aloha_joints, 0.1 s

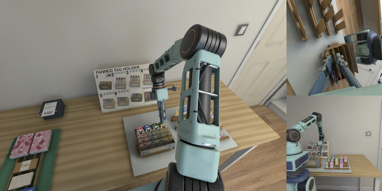R joints 29 53 24 92 -24 77 -83, 401 -110 144, -57 0 -82, -82 0 57, 20. Torso joints 444. Base. Head -15 45. Camera -1 114 783, 68 -18 -71, -26 -97 0
[0.500, 0.917, 0.425, 1.601, -0.419, 1.338, -1.455, 0.14, 0.444, 0.000, 0.000, 0.000, -0.263, 0.787]

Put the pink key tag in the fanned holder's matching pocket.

[0.594, 0.799, 0.435, 1.718, -0.432, 1.236, -1.509, 0.14, 0.444, 0.000, 0.000, 0.000, -0.261, 0.786]
